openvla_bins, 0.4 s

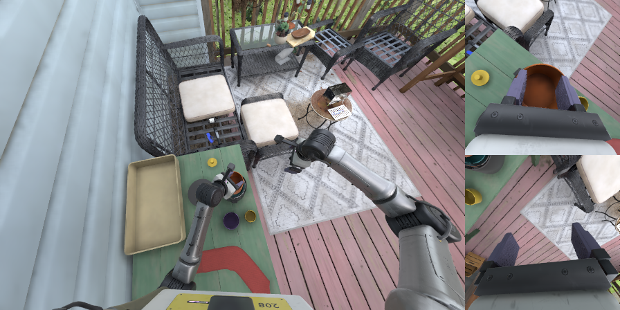R 244 16 636, -8 27 96, 30 -91 28, 94. L 9 112 704, 54 -18 82, 68 67 -30, 53. Base. Camera 873, 0 -40 -92

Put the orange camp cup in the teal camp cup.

128 128 128 128 128 128 255 128 143 163 128 128 128 164 128 128 128
